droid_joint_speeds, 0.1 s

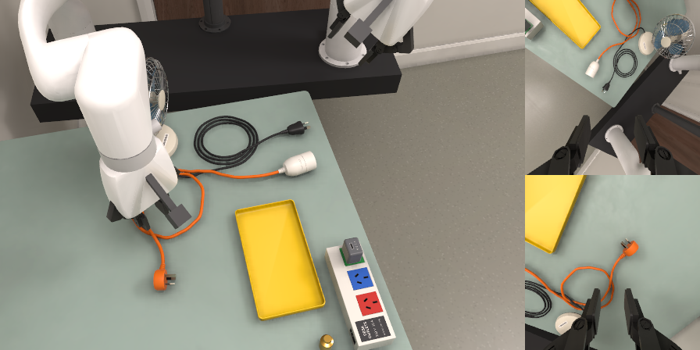R joints 36 26 -19 93 9 62 -24, 611 -127 154, 1 0 -100, 62 -78 1, 32. L joints 18 -9 -15 108 20 93 -38, 440 225 328, -22 -37 -90, -60 -68 42, 58. Camera 1047 13 818, -59 6 -81, 11 99 -1

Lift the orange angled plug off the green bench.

[0.04, 0.39, -0.16, -0.16, 0.26, -0.16, 1.33, 0.64, -0.13, 0.25, -0.03, -0.14, 0.30, 0.14, 1.33, 0.35]
